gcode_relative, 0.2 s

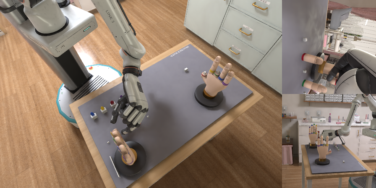R 654 -171 812, -11 -87 -48, 99 -14 2, 23, tips 21 36 177, 22 98 178, 9 61 105, -14 57 94, -30 55 85. Base. Camera 885 -257 1373, -38 37 -85, 79 61 -8

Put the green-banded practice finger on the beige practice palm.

G91 G1 X-0.5 Y-9.5 Z-11.2 A0.2 B-0.2 C-0.1 S17.5
M100 (thumb) 0.2 3.2 0.0
M100 (index) -0.3 -2.7 0.1
